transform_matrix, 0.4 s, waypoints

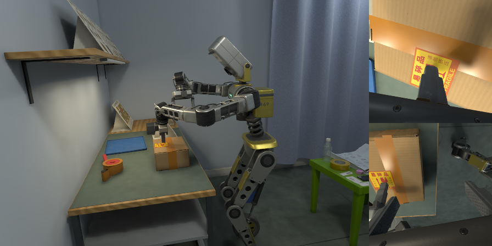R 398 10 280, -9 26 -96, -93 -36 -1, 110. L 529 126 134, 5 -31 -95, -16 94 -31, 0. Base. Camera 380 1483 556, 2 -97 -23, -100 0 -6
right matrix: 0.347 -0.934 -0.088 0.398 -0.896 -0.358 0.264 0.010 -0.278 -0.013 -0.961 0.280; gripper: 0.110
left matrix: -0.986 -0.156 0.054 0.529 -0.165 0.938 -0.306 0.126 -0.003 -0.310 -0.951 0.134; gripper: 0.000
base: 0.000 0.000 0.000

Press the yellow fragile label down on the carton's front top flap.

right matrix: 0.351 -0.931 -0.101 0.397 -0.895 -0.366 0.256 0.009 -0.275 0.001 -0.961 0.281
left matrix: -0.986 -0.157 0.052 0.531 -0.166 0.938 -0.305 0.117 0.000 -0.310 -0.951 0.114
